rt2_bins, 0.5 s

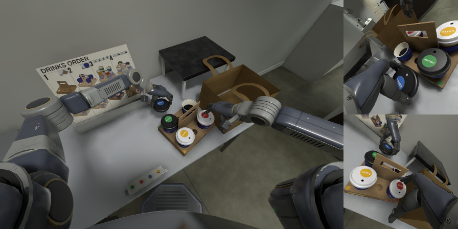R 418 -198 202, 0 0 -100, 88 47 0, 96, tips 15 -12 123, 24 106 124, 7 106 125, -10 40 66, -21 39 60. L 566 57 139, 0 1 -100, -30 95 1, 89, tips 15 7 125, 24 -97 125, 6 -98 126, -10 -41 60, -21 -40 54. Base. Head 0 56. Camera 105 -1 720, 56 0 -83, 0 -100 0

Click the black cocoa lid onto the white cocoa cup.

0 128 128 128 128 128 128 0 128 128 128 128 128 128 128 128 128 128 128 128 128 128 128 137 40 150 129 128 158 58 128 128 128 128 128 128 128 128 128 128 128 128 128 128 128 128 128 128 128 128
